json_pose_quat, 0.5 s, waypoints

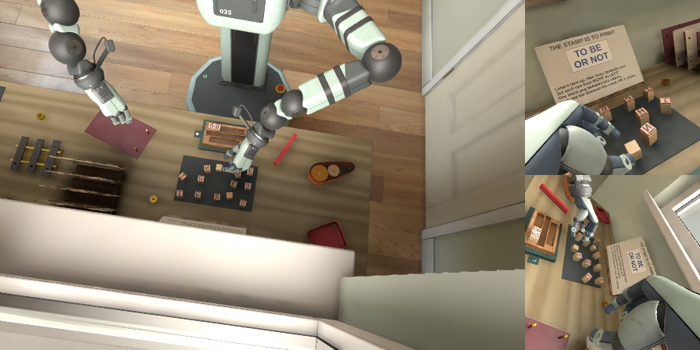R 495 -240 177, 4 0 -100, 65 76 3, 12, tips 13 22 104, 13 57 105, 5 36 62, -8 34 55. L 532 29 50, 3 -59 -81, -100 -1 -3, 13, tips 12 -22 104, 13 -58 105, 5 -36 62, -9 -34 55. Base. Camera 857 101 1026, -30 4 -95, -14 99 8
{"right": {"position": [0.495, -0.240, 0.177], "rotation": [0.020, 0.345, 0.938, 0.007], "gripper": 0.012, "thumb": [0.013, 0.022, 0.104], "index": [0.013, 0.057, 0.105], "middle": [0.005, 0.036, 0.062], "ring": [-0.008, 0.034, 0.055]}, "left": {"position": [0.532, 0.029, 0.050], "rotation": [0.208, 0.673, -0.672, 0.229], "gripper": 0.013, "thumb": [0.012, -0.022, 0.104], "index": [0.013, -0.058, 0.105], "middle": [0.005, -0.036, 0.062], "ring": [-0.009, -0.034, 0.055]}, "base": [0.000, 0.000, 0.000]}

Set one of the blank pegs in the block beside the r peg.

{"right": {"position": [0.495, -0.240, 0.178], "thumb": [0.013, 0.021, 0.104], "index": [0.013, 0.056, 0.105]}, "left": {"position": [0.537, 0.029, 0.046], "rotation": [0.211, 0.672, -0.671, 0.232], "thumb": [0.013, -0.021, 0.104], "index": [0.012, -0.058, 0.105], "middle": [0.005, -0.037, 0.062]}}
